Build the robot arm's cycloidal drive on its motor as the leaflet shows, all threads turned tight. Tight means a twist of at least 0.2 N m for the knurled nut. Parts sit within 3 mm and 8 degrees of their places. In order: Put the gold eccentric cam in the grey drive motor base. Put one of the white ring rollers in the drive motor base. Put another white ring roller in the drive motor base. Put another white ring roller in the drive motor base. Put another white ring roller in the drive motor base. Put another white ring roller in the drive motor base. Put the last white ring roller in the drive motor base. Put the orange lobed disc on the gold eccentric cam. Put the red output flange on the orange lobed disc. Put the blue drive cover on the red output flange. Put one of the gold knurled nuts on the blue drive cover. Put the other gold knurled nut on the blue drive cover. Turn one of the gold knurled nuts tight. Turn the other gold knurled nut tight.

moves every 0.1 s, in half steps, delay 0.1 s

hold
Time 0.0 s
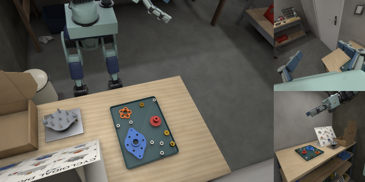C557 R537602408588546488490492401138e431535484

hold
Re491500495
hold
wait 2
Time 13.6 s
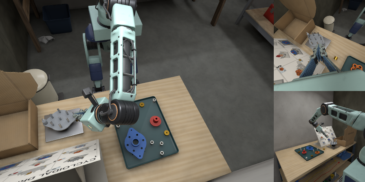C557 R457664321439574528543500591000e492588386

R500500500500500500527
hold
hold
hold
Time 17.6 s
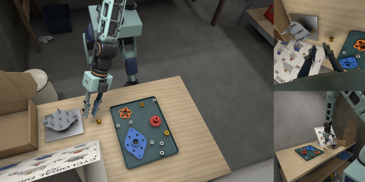C557 R465679333480585450574546549030e494550419

R505522512486506467500
R506522511487504465500
R508522509489504464500
R508524509492504464500
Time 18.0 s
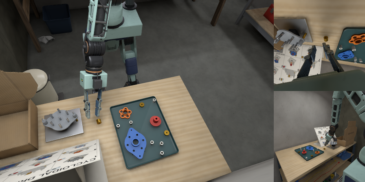C557 R466684336499581441586531541030e483549417

R506524511492502464500
R506520511493502465500
R506520511495502466500
R506516505495500475500
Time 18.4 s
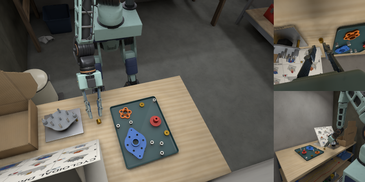C557 R468688338518575436592509537030e468552412

R505512504497500482500
hold
hold
hold
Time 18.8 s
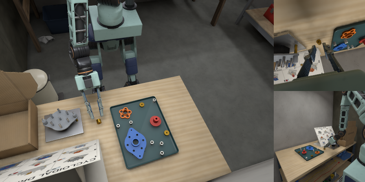C557 R469690339526571435593499537030e461556408

hold
R502510494498498499500
R505522488
R506530487
R506526490
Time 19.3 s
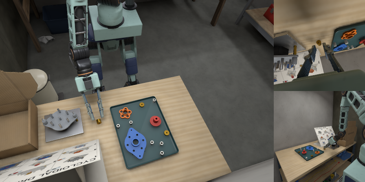C557 R469692337527571435593499538030e461558406

R502520494
R500512497e509512487
Re508506494
hold
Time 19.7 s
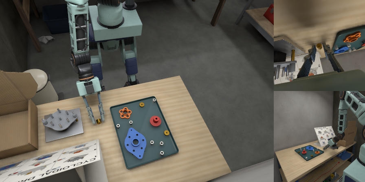C557 R470697336527570435593499538030e462562402

hold
hold
R500500500499500502470
hold
hold
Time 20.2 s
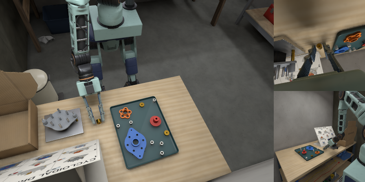C557 R470697336527570434593500538029e462562402

hold
hold
hold
hold
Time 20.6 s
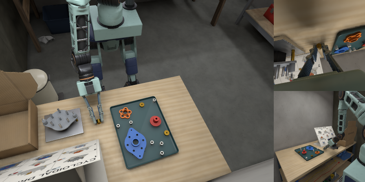C557 R470697336527570434593500538020e462562401

hold
R500480500
R500462500
R502458501
R502466501497494503500
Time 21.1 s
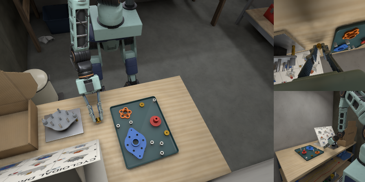C557 R470692336527570434593500538020e462559405

R501480498488468526500
R500494500478442553500
R503502500472430566500
R502502501471428567500
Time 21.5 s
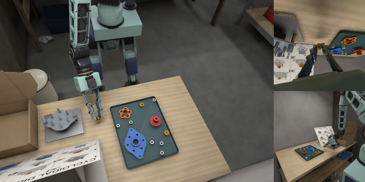C557 R470688336528570434574528561020e465556408

R502500501471428567500
R502500501471428567500
R502502501471428567500
R499502502471428567500
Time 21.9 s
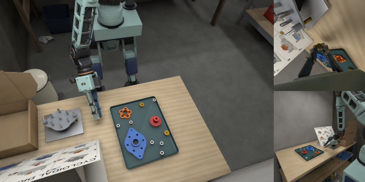C557 R470688336528570434509567574020e474558405

R499502502473428569500
R500502500471428570500
R500502500471428567500
R497502500471428567500
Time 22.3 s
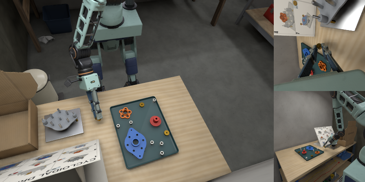C557 R470689337528570434438565544020e483560403

R497500500471428567500e549524489
R500500500471428567500
R500502500471428567500
R497504497474432564500
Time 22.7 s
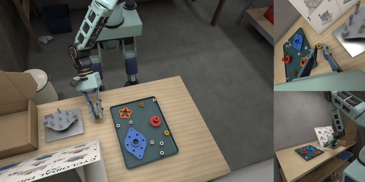C557 R470689337528570434404526487020e493565401

R502512489485458539500
R507524480
R507528480
R506522484
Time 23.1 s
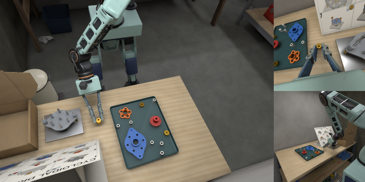C557 R471693334528570435408501462020e499572398

R504510493
hold
R500500500
hold
R500502500
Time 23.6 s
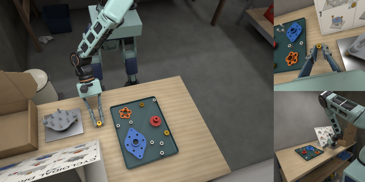C557 R471695332528570435408501462020e500574396

R500508500501500498500
R500512500503500497500
R500512500
R500510500
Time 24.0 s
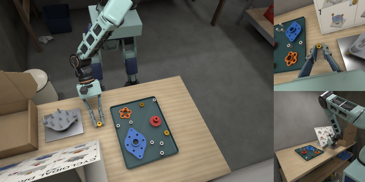C557 R471697332529571435408503462020e499576395

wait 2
R500502500
hold
R500502500500500500510
R500502500500500500507
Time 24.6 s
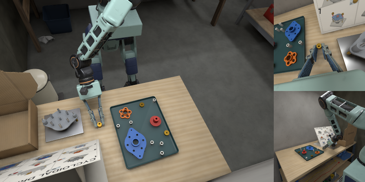C557 R471698332529571435408503462020e499577395

hold
hold
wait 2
R501480498507504501500
R501460498514510502500
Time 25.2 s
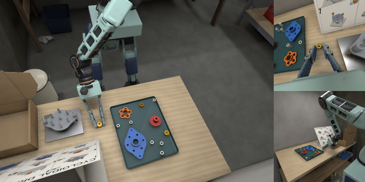C557 R471698332529570435408503462026e499577395

R503460497520518504500
R503476497525524505500
R504484495522528505500
R503488497516532506500
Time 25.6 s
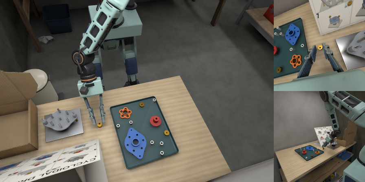C557 R472691332520580443404505474027e501565404

R504492498512536505500e524484531
R505494497507538504500
R503496497503536505500
R503498497502536504500
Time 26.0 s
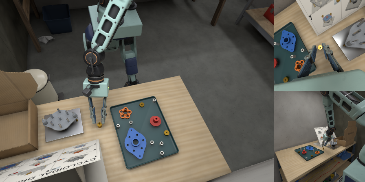C557 R473689331503586449400504500027e505561411

R505498497500538503500
R504498498497538503500
R503498500497536503500
R504500498499536504500
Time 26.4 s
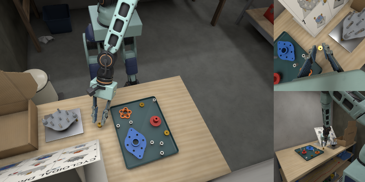C557 R473689331486586450404501528027e507559414

R503498497496538505500
R504498498496538505500
R507500501496536505500
R501500498497536503500
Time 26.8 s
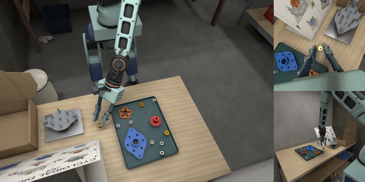C557 R475688330470584455416499554027e502558413

R503500500496536505500
R503500500496536505500
R506500500495536503500
R504500498495536503500
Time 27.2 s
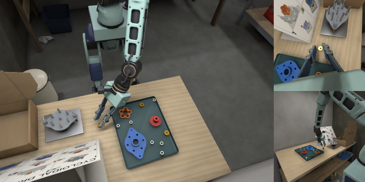C557 R475688330456582463434498575027e505561410

R504500498496534505500
R503500497496532505500
R501500498496524505500
R502500501497516503500
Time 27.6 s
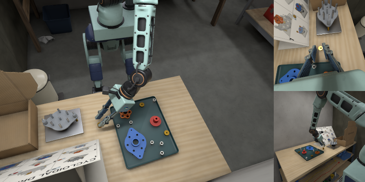C557 R476688330445579473456500590027e508567406

hold
hold
hold
R493520496
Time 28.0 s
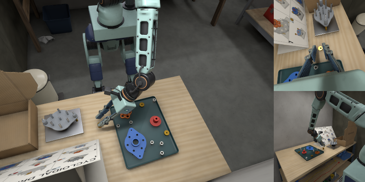C557 R476688330442578477463500593027e509569405

R488540495
R491544495
R497532497498500499500
R500516500
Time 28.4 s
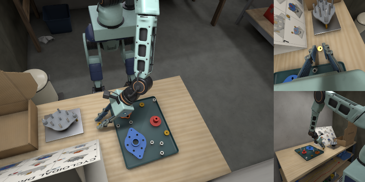C557 R474695329442578477463500593027e510573402

hold
R500500500
hold
R500500500500500500473
hold
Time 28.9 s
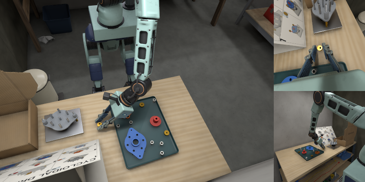C557 R474697329442578476463501593027e511574401

hold
hold
hold
hold
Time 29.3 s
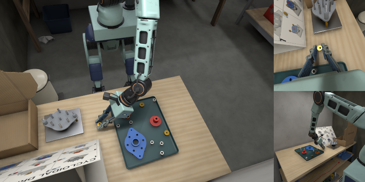C557 R474697329442578476463501593020e511574402

hold
hold
R497472500
R490442499
R469428500
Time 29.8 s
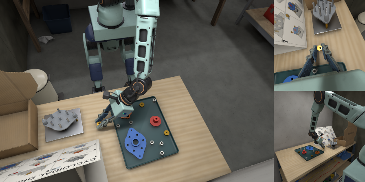C557 R474693329442578476462501593020e510573402

R446430498500498500500
R432430497502496501500
R430432495
R430434495500498500500
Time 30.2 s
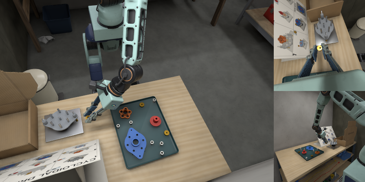C557 R462677328443578475461501592020e502562408

R429434497500496500500
R429434497
R427438496500498500500
R430462495500496500500
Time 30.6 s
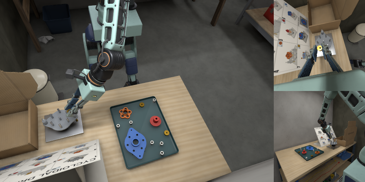C557 R446663327444578474458501591020e491553413

R433488495499496502500
R454522498
R480548499
R494554500
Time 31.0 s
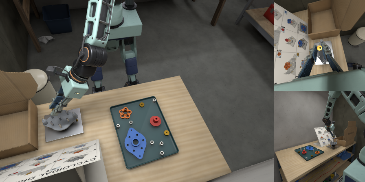C557 R434663327444578472457501590020e485551414

R500544500
R500524500
R500508500
hold
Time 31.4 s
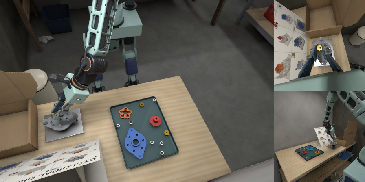C557 R434671327444578472457501590020e487556409

hold
R500514500
R500526500
R501524498
R502512501
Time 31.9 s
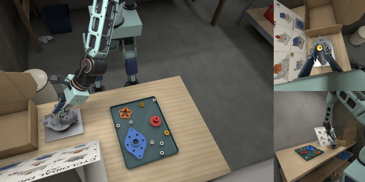C557 R434674327444578472457501590020e488557407

R502506501
R500508500
hold
hold
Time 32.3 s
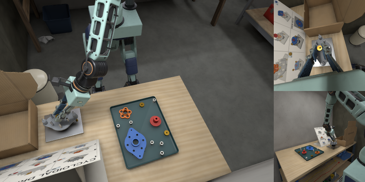C557 R434676327444578472457501590020e489559406

hold
R500518500
R500534500
R498530499
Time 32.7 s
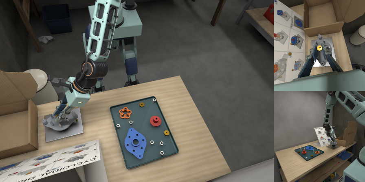C557 R434678327444578472457501590020e489560405

R500516500
R500506500
hold
hold
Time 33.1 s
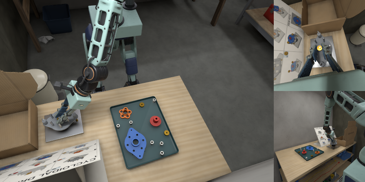C557 R434682327444578472457501590020e490562403

R500504500501500498510
R500504500501500498506
hold
hold
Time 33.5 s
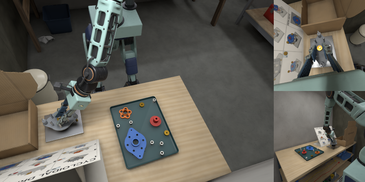C557 R434683327444578473457501590026e490562403

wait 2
R500468500
R503436500
R517420502499498502500
R538428501
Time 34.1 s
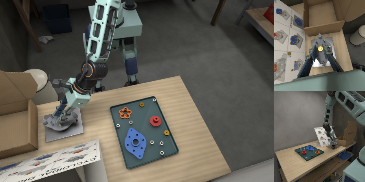C557 R434676327444578472457501590026e488558407

R570464502499498502500
R592502503499498502500
R605524503499496504500
R605530503499496504500
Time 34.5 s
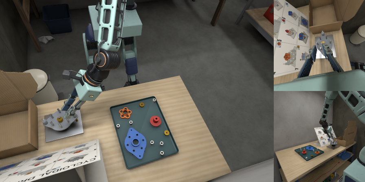C557 R448667327444578470455502589026e492554413

R605534503500496503500e561526497
R605534503500496503500
R602534504499496502500
R602534504499496502500
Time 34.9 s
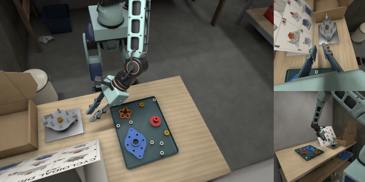C557 R471674328443576468452500588026e505559413

R600534504499496502500
R595534503499496502500
R564540502499498502500
R531542500
